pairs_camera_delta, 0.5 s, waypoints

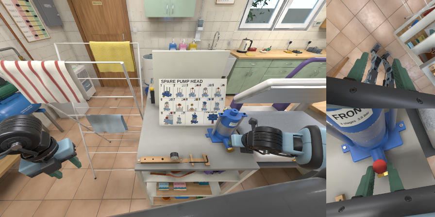R 354 175 561, 6 35 93, 99 8 -10, 25. L -338 219 400, 1 76 65, 80 -39 46, 48. Base. Head -8 40. Camera 566, 0 -77 -64

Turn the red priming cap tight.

R: position x=-2 y=-3 z=+4 rotation rx=+0.4 ry=+34.8 rz=+28.8 grip=+10 | L: position x=+0 y=+0 z=+0 | base forward=+0 left=+0 turn_left=+0.0
